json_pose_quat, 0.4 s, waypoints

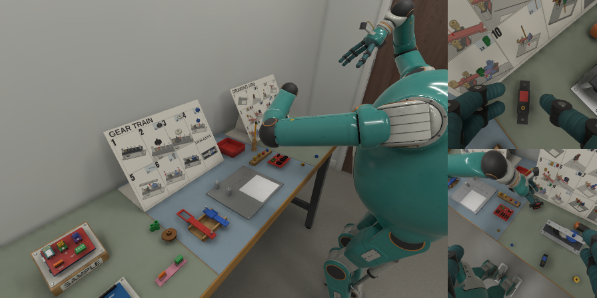R 287 -199 407, 45 44 -78, 61 -79 -9, 126, tips 0 -75 146, 12 74 147, -12 74 147. L 536 -50 108, 41 -30 -86, -68 -73 -6, 38, tips 0 28 146, 12 -27 147, -12 -27 147. Base. Camera 30 897 589, 57 -64 -51, -76 -65 -2
{"right": {"position": [0.287, -0.199, 0.407], "rotation": [0.148, -0.897, -0.289, -0.298], "gripper": 0.126, "thumb": [0.000, -0.075, 0.146], "index": [0.012, 0.074, 0.147], "middle": [-0.012, 0.074, 0.147]}, "left": {"position": [0.536, -0.050, 0.108], "rotation": [0.067, 0.895, -0.361, 0.254], "gripper": 0.038, "thumb": [0.000, 0.028, 0.146], "index": [0.012, -0.027, 0.147], "middle": [-0.012, -0.027, 0.147]}, "base": [0.000, 0.000, 0.000]}

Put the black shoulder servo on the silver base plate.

{"right": {"position": [0.286, -0.199, 0.407]}, "left": {"position": [0.536, -0.050, 0.029], "rotation": [0.049, 0.908, -0.360, 0.209]}}
